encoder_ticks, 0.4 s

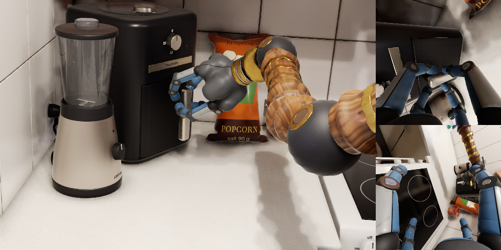R joints -60 -40 92 129 97 -86 19, 468 -365 250, 43 72 -54, 90 -33 29, 195, tips 0 -110 179, 109 0 179, 0 109 179, -109 0 179. L joints 7 49 -56 66 -9 -63 106, 993 16 147, 83 12 -54, -28 -76 -59, 30, tips 0 26 177, 22 4 174, -4 -23 174, -22 -6 174. Torso joints 486. Camera -40 958 599, 69 -64 -35, -66 -75 5
1366,1589,3093,3517,3149,1073,2270,195,0,-110,179,109,0,179,0,109,179,-109,0,179,2124,2602,1414,2803,1947,1332,3253,30,0,26,177,22,4,174,-4,-23,174,-22,-6,174,486

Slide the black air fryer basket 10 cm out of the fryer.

1367,1589,3092,3518,3149,1073,2270,195,0,-110,179,109,0,179,0,109,179,-109,0,179,2144,2567,1407,2875,1926,1292,3244,14,0,1,161,-5,-3,156,3,6,157,6,6,156,486
